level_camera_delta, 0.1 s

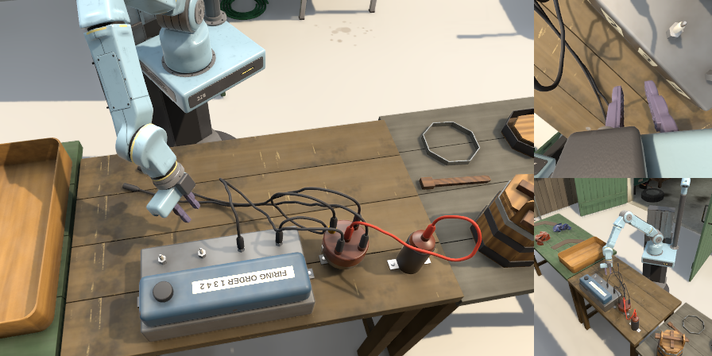R -163 804 493, 41 89 -19, -44 1 -90, 28. Base. Camera 923, 0 82 58, 100 0 0

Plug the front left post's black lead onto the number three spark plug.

R481505523509499518500 B500500500
